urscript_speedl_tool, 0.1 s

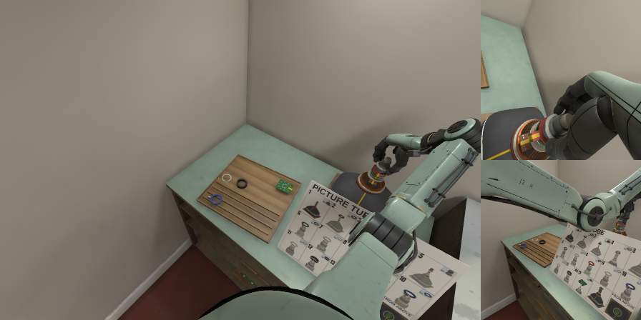R 514 563 516, -1 100 1, -10 -1 99, 40, tips 19 24 149, 30 84 150, 8 83 150, -14 51 68. Base. Camera 819, 0 72 69, 100 0 0

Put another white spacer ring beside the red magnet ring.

speedl(in_tool([-0.001, -0.001, 0.038, 0.00, 0.00, 0.00]), a=5)
rq_move(199)
set_thumb([0.000, 0.000, 0.000])
set_index([0.000, 0.000, 0.000])
set_middle([0.000, 0.000, 0.000])
set_ring([0.000, 0.000, 0.000])
set_base([0.000, 0.000, 0.00])
